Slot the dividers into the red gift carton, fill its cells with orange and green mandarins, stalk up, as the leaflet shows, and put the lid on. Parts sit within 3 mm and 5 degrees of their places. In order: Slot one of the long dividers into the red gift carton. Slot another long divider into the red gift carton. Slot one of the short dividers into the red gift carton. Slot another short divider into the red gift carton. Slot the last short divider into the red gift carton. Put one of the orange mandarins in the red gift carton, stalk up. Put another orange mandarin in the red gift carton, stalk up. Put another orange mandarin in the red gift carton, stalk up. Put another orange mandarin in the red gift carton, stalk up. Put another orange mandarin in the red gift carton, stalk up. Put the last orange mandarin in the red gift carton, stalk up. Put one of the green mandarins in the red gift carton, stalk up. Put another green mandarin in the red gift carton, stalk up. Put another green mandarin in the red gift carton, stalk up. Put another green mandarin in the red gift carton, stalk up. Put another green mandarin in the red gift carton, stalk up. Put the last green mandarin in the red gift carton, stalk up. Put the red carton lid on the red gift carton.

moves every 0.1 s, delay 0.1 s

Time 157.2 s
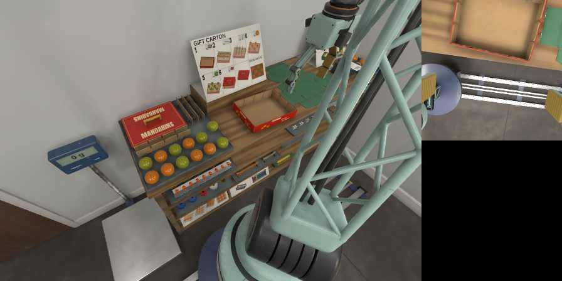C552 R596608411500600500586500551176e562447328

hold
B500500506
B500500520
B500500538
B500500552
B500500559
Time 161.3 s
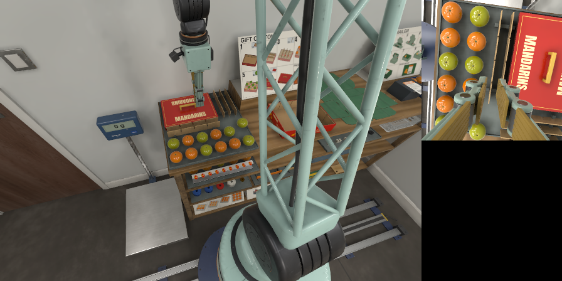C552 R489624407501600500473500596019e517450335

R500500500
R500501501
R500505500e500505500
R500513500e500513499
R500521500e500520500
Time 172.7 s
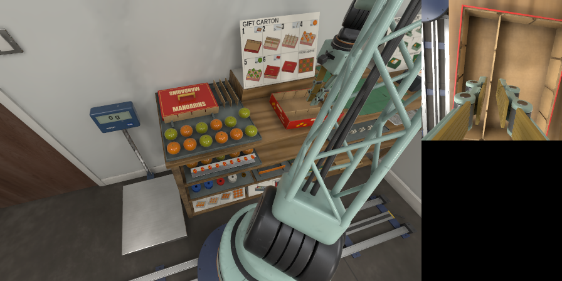C552 R620633420500600501481499598019e581461350

R452485498
R446493498499499501500
R445498497
R445500498499499502500
R445501498499498502500
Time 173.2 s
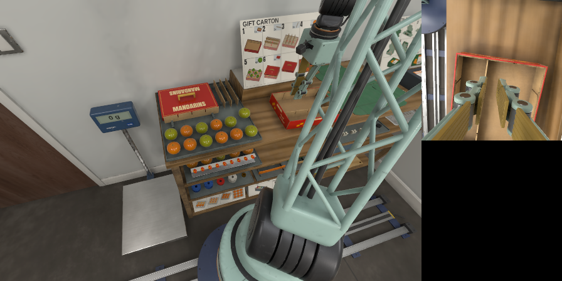C552 R595625419501600500480500598019e566454343

R445501498
R444501498500499502500
R444500498
R445501497500499503500
R445501498
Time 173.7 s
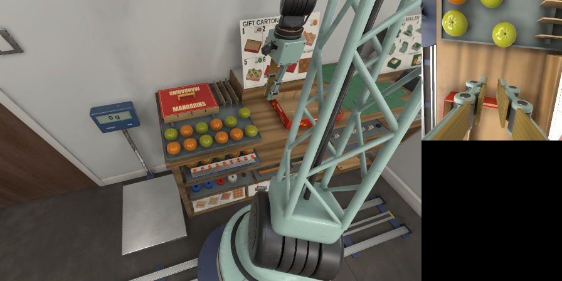C552 R565625418502600500478500598019e551451341

R445501497500499503500
R444501497500498503500
R444501498
R444501499499499503500
R445501498499499503500
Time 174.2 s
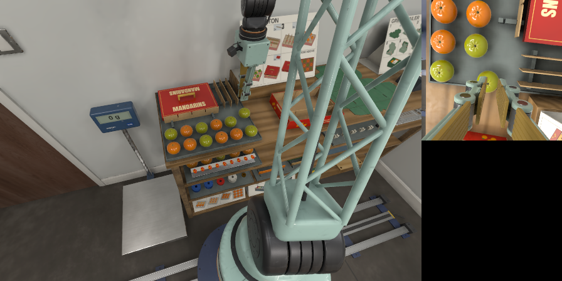C552 R535625417502600501476500597019e537450340

R445500498500499503500
R445500497500499503500
R446502497
R448503498499499502500
R455503498
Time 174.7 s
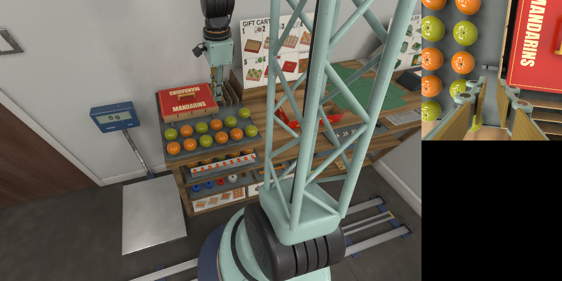C552 R505625416502600501474500597019e523451340

R465504498500499503500
R477505499
R486505500
R493503500
hold
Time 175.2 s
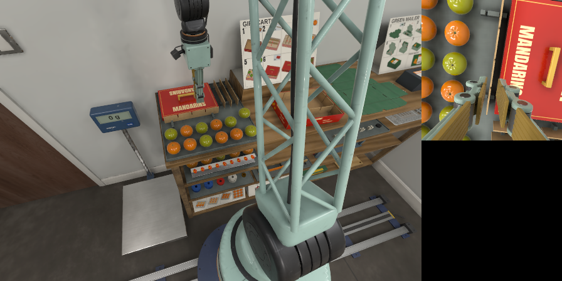C552 R489627415501600500473500596019e515453342

hold
hold
R496505499
R491511497
R485518496
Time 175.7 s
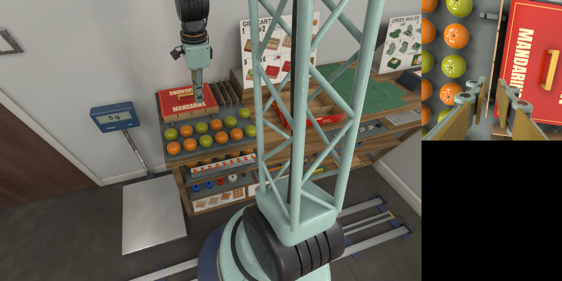C552 R488627415500600500473500596019e515454343

R483521495
R485523496
R489522497
R494521498
R498519499
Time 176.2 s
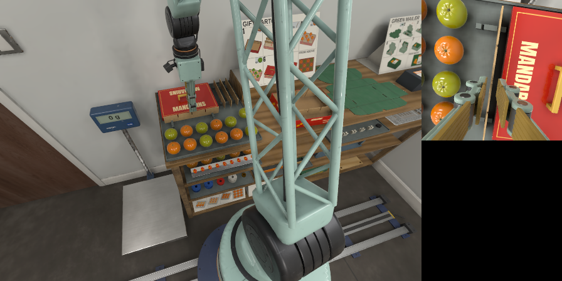C552 R480639413501600500473500596019e507459350

R500515500
R500510500
hold
R500501500
hold
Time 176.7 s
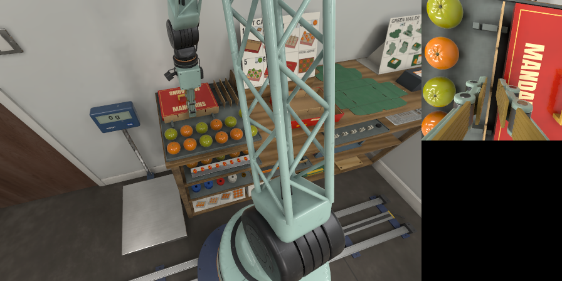C552 R480646413500600500473500596019e505462355

hold
R500500500500500500481
hold
hold
hold
